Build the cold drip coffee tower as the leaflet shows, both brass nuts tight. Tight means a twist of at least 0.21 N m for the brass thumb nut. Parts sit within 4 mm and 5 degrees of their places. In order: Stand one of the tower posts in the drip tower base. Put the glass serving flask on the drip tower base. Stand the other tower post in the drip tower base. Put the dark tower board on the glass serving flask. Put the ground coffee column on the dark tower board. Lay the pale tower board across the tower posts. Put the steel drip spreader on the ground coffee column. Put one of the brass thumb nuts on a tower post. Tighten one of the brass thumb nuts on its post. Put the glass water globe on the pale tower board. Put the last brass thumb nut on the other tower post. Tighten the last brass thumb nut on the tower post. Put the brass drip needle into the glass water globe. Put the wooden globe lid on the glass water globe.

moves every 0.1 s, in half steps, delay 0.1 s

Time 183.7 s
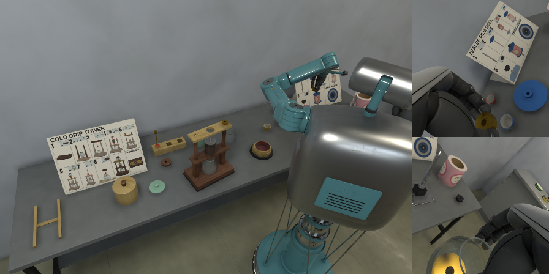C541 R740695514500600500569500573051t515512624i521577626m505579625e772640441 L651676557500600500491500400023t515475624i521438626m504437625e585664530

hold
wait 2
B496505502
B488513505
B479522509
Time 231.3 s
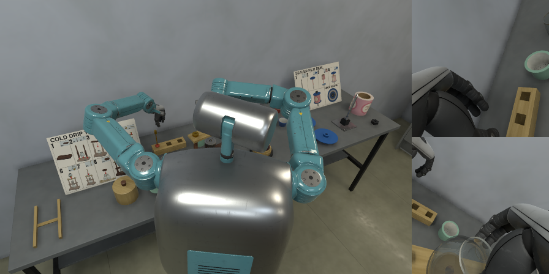C541 R510676490502600499483501599059t515508624i521581626m504582625e584629445 L443714523501600499474499403031t516475624i521431625m504429625e406644437

R525446497t500495500 L455546540501514501500i500499500
R549454493 L477540520503508500500t500501500
R576476488 L493524507501504501500
R595496487e592502481
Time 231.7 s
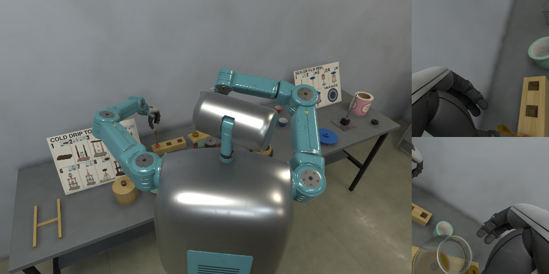C541 R519665488501600500483500599075t515502624i522591626m504591625e592625442 L435723530500600500465500406034t515477624i521429625m504429625e411654441

R605510485e599506474
R605512485e596510468
R605512485e592516464
R605512485e590518457
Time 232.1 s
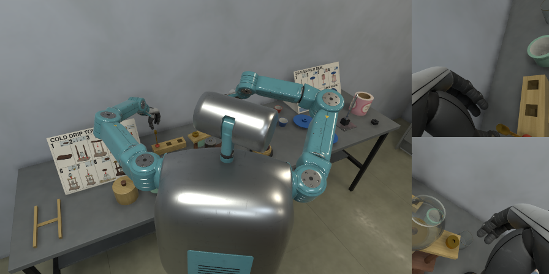C541 R541667485501600500483500599075t515502624i521591626m504591625e613627436 L435723531500600500465500406034t515478624i521429625m504429625e411654441

R602510485
R595510487
R575506490
R552506493
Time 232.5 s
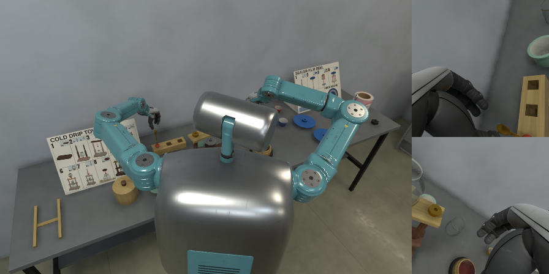C541 R558669483501600500483500599075t515502624i521591626m504591625e626631428 L435723530500600500465500406034t515478624i521429625m504429625e411654441

R525504497
hold
hold
hold
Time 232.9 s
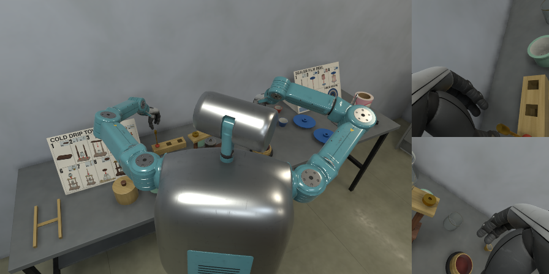C541 R563670482501600499483501599075t515502624i521591626m504591625e631633424 L435723531500600500465500406034t515478624i521429625m504429625e411654441

hold
L497518500
L497536500
L500544500
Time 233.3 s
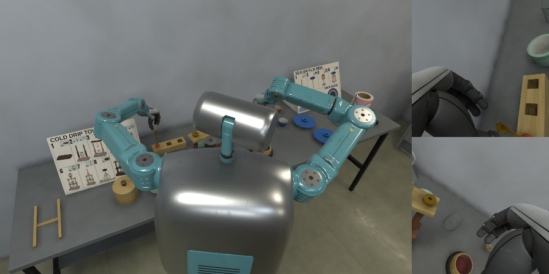C541 R563670482501600499483501599075t515502624i521591626m504591625e631633424 L434727530500600499465499406034t515478624i521429625m504429625e412656442

L501538501
L500534500501500499500
L499528499
L500516500
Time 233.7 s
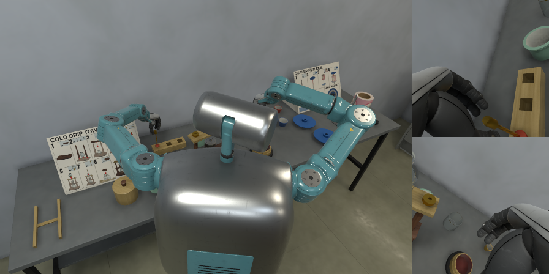C541 R563670482502600499483501599075t515502624i521591626m504591625e631633424 L434734530501600500465500406034t515478624i521429625m504429625e413661442

hold
hold
hold
Lt500495500i500505500m500505500
hold
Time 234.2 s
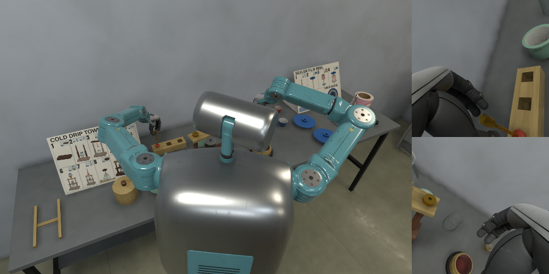C541 R563670482502600499483501599075t515502624i521591626m504591625e631633424 L434735531501600500465500406032t515477624i521430625m504430625e413661443

Lt500495500i500505500m500505500
Lt500496500i500505500m500505500
Lt500496500i500505500m500505500
Lt500496500i500505500m500505500
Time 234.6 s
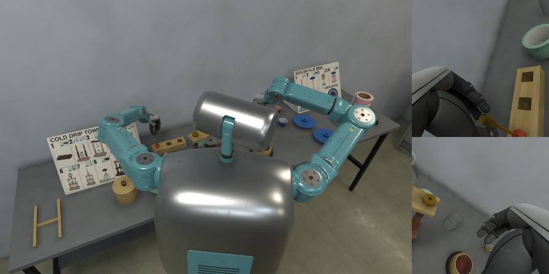C541 R563670482502600499483501599075t515502624i521591626m504591625e631633424 L434735531501600500465500406021t515471624i521436625m504436625e413661443

Lt500496500i500505500m500505500
Lt500496500i500505500m500505500
Lt500496500i500506500m500505500
Lt500495500i500506500m500505500
